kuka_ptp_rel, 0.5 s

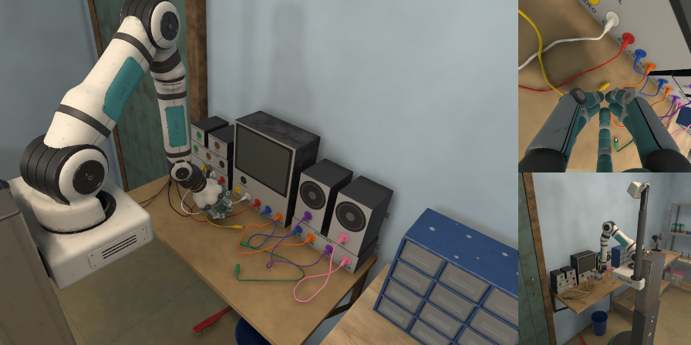R joints -17 44 133 41 -32 82, 509 47 98, 52 -21 -83, -29 -95 5, 15, tips 0 -15 147, 15 -5 146, 9 12 146, -9 13 146, -15 -5 146. Torso joints 894. Base. Camera -96 -623 853, 63 55 -55, 69 -72 7

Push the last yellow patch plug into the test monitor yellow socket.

PTP_REL {A1 -7.48, A2 8.92, A3 -4.03, A4 13.41, A5 -10.10, A6 24.90}
GRIP(15.3)
